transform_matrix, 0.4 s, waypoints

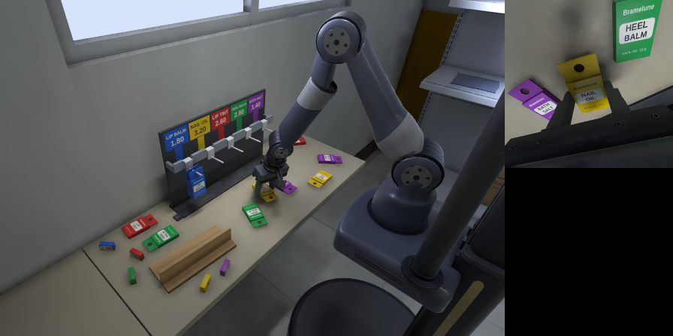R 466 101 38, 26 -4 -96, 28 96 4, 49. Base. Camera -53 747 737, 54 -60 -59, -73 -68 2
matrix: -0.925 0.276 0.262 0.466 0.276 0.961 -0.038 0.101 -0.262 0.037 -0.964 0.038; gripper: 0.049
base: 0.000 0.000 0.000

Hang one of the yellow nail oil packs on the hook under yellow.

matrix: -0.555 0.721 0.416 0.463 0.822 0.553 0.138 0.130 -0.130 0.419 -0.899 0.077; gripper: 0.045
